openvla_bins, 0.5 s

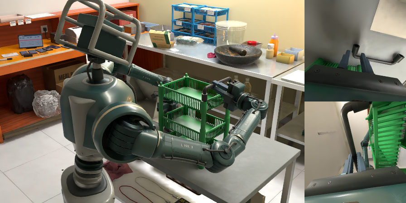R 255 -65 1407, -67 -46 59, -10 84 54, 13. L 81 107 1807, 3 92 39, 74 -28 61, 32. Base. Camera 1726, -1 -92 -40

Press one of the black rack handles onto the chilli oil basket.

128 137 132 127 128 129 0 128 128 128 128 128 128 74 128 128 128
